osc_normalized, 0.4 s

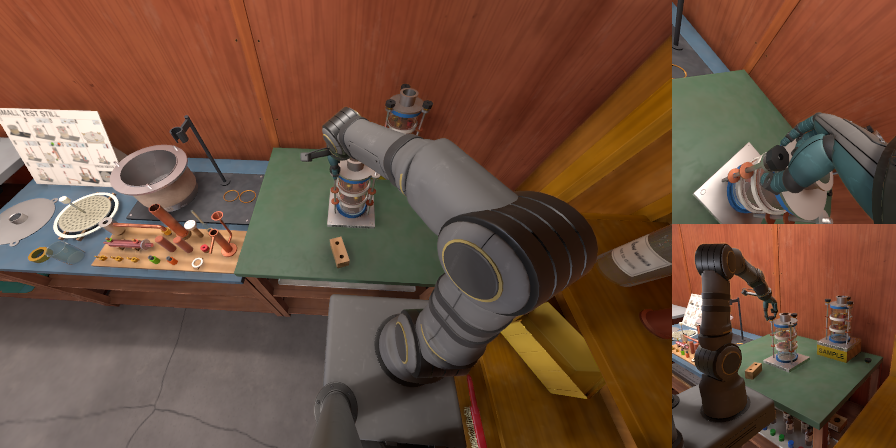R 473 195 228, 0 0 -100, 99 11 0, 29, tips 13 11 104, 13 68 105, 5 37 62. Base. Camera 9 163 666, 54 3 -84, 6 -100 0

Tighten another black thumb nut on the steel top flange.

[0.000, 0.000, 0.000, 0.000, 0.000, 0.000, 0.49, 0.001, 0.019, 0.000, 0.000, -0.036, 0.000, 0.000, 0.000, 0.000, 0.000, 0.000, 0.000]
